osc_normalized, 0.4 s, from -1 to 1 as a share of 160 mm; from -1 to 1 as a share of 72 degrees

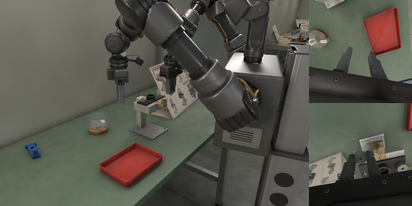R 371 -55 214, 1 0 -100, 28 96 0, 25. L 496 173 240, 0 0 -100, -65 76 0, 37. Camera 40 915 570, 36 -85 -38, -92 -39 0

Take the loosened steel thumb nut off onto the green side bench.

[-0.381, 0.116, -0.430, 0.003, 0.004, -0.044, 0.71, 0.000, 0.000, 0.000, 0.000, 0.000, 0.000, 0.33]
